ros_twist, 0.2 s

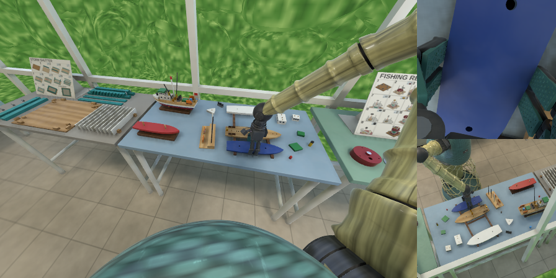R 608 -342 823, 0 0 -100, 96 -27 0, 87. Base. Camera 130 -14 1408, 70 -12 -71, -16 -99 0

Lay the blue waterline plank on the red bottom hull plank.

twist: {linear: {x: 0.000, y: -0.002, z: 0.042}, angular: {x: 0.01, y: 0.01, z: 0.02}}
gripper: {position: 0.077}
cmd_vel: {linear: {x: 0.000, y: 0.000}, angular: {z: 0.00}}
